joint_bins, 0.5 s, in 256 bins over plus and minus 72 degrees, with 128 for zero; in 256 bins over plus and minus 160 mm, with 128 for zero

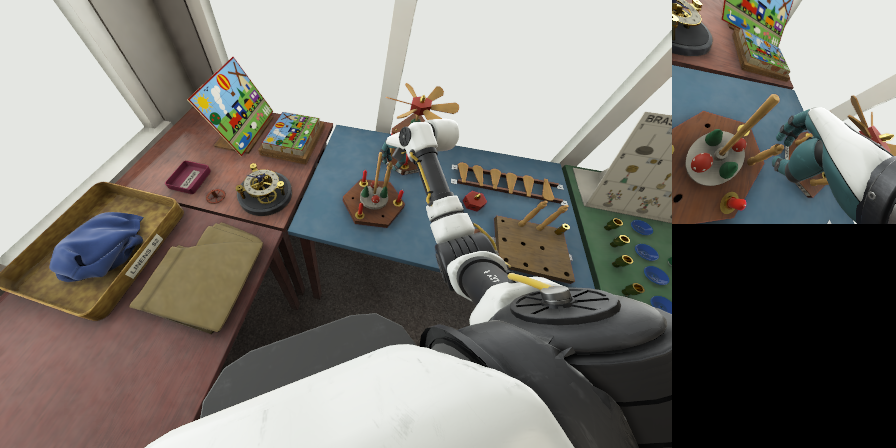R joints 28 26 78 34 -66 -19, 588 -398 147, 10 -2 -99, 97 21 9, 24, tips 14 29 124, 24 68 125, 6 68 124, -10 42 59, -22 41 54. Torso joints 442. Base. Camera 59 -28 732, 52 -18 -83, -32 -95 0

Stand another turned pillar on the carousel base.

128 129 131 128 125 130 65 128 128 128 128 127 128 128 126 128 128 127 131 129 127 132 128 128 128 128
